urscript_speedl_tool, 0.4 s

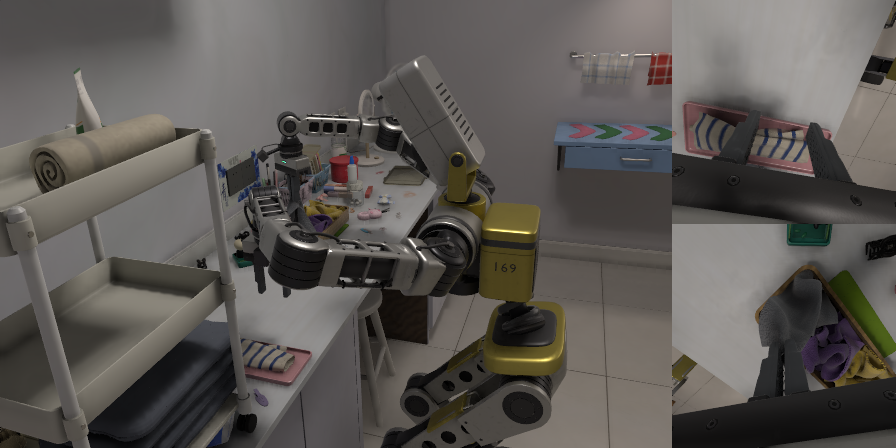R -150 544 1584, 0 100 0, -62 0 78, 4. L -172 610 1148, -1 100 0, 93 1 -37, 52. Base. Camera 1492, -2 37 93, 100 6 0

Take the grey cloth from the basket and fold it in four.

speedl(in_tool([-0.002, -0.002, -0.124, 0.00, -0.02, -0.32]), a=5) # right
rq_move(249) # right
speedl(in_tool([0.000, 0.000, 0.000, 0.00, 0.00, 0.00]), a=5) # left
rq_move(135) # left
set_base([0.000, 0.000, 0.000])
